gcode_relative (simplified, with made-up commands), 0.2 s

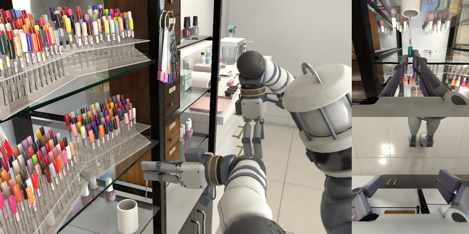R 306 -114 986, -16 0 -99, 0 100 0, 120. L 517 110 993, 98 -4 -20, 4 100 0, 10. Camera 210 710 1368, 36 -87 -34, -93 -38 0

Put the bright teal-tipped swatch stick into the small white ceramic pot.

T1 G91 G1 X4.4 Y0.0 Z-17.7 A0.1 B0.8 C0.0 S120.0
T2 G91 G1 X-0.7 Y0.0 Z-14.5 A0.0 B0.0 C0.0 S7.8
